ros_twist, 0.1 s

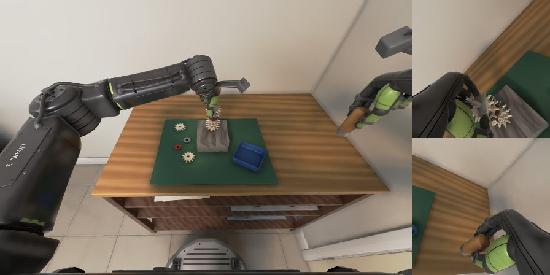R 370 -360 1110, 0 1 -100, 91 -41 0, 19, tips 14 28 124, 24 65 126, 6 60 124, -10 43 56, -22 42 51. L 554 -28 984, 3 0 -100, -98 21 -3, 24, tips 17 -20 107, 17 -74 107, 6 -44 67, -10 -40 59, -21 -39 54. Base. Head 0 49. Camera 100 -2 1348, 66 0 -75, 0 -100 0

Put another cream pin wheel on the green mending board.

right_twist: {linear: {x: 0.000, y: 0.000, z: 0.000}, angular: {x: 0.00, y: 0.00, z: 0.00}}
right_gripper: {position: 0.004}
right_thumb: {thumb_x: 0.000, thumb_y: 0.000, thumb_z: 0.000}
right_index: {index_x: 0.000, index_y: 0.000, index_z: 0.000}
right_middle: {middle_x: 0.000, middle_y: 0.000, middle_z: 0.000}
right_ring: {ring_x: 0.000, ring_y: 0.000, ring_z: 0.000}
right_little: {little_x: 0.000, little_y: 0.000, little_z: 0.000}
left_twist: {linear: {x: 0.000, y: 0.000, z: 0.078}, angular: {x: 0.00, y: 0.00, z: 0.00}}
left_gripper: {position: 0.009}
left_thumb: {thumb_x: 0.000, thumb_y: 0.000, thumb_z: 0.000}
left_index: {index_x: 0.000, index_y: 0.000, index_z: 0.000}
left_middle: {middle_x: 0.000, middle_y: 0.000, middle_z: -0.009}
left_ring: {ring_x: 0.001, ring_y: -0.005, ring_z: -0.010}
left_little: {little_x: -0.003, little_y: -0.006, little_z: -0.010}
cmd_vel: {linear: {x: 0.000, y: 0.000}, angular: {z: 0.00}}
head: {pan: 0.00, tilt: 0.00}
